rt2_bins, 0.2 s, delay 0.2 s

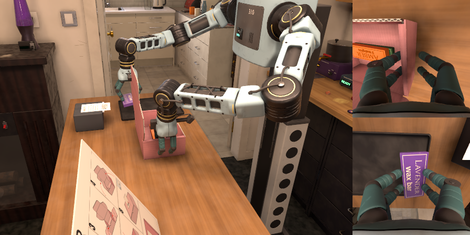R 539 -218 76, 1 0 -100, 100 5 1, 38, tips 18 -24 129, 19 30 131, -19 30 131, -19 -24 130. L 460 173 47, 0 -26 -96, -1 96 -26, 28, tips 18 22 131, 19 -22 131, -19 -22 131, -19 21 131. Base. Camera 624 974 570, -22 -86 -45, -97 24 1

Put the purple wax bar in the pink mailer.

0 105 156 133 127 127 125 202 128 128 128 128 128 128 128 128 128 128 128 128 128 128 128 128 128 128 191 128 128 128 128 128 128 128 128 128 128 128 128 128 128 128
